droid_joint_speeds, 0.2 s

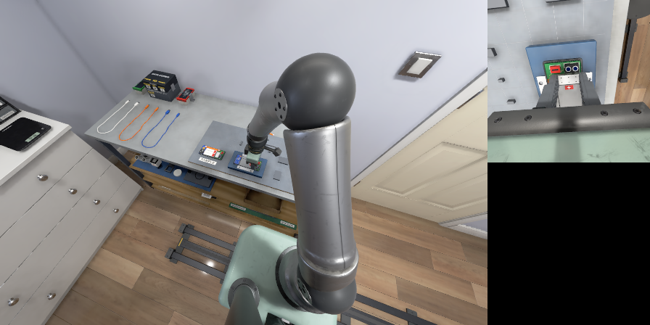R joints -43 32 -7 118 8 30 119, 396 267 49, 0 0 -100, -100 -1 0, 31. Torso joints 490. Base. Camera -4 173 707, 50 18 -85, 34 -94 0

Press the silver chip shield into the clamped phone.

[-0.01, -0.05, -0.01, -0.01, -0.01, 0.06, 0.01, 1.00, -0.001, 0.000, 0.000, 0.00]
